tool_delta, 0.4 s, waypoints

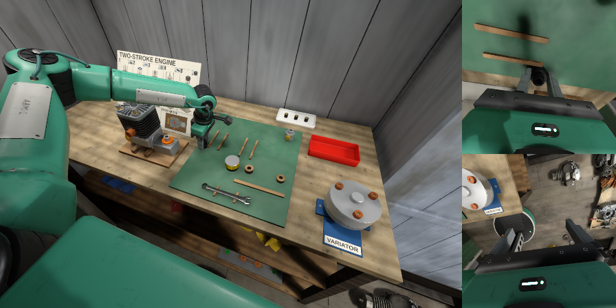R 520 294 81, 0 100 0, 93 0 -37, 110. L -113 521 554, -11 99 5, -36 0 -93, 33. Base. Head 22 46. Camera 548, 0 73 69, 100 0 0

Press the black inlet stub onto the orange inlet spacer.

R500500500 L500499500500500500467 B500500500 E500500
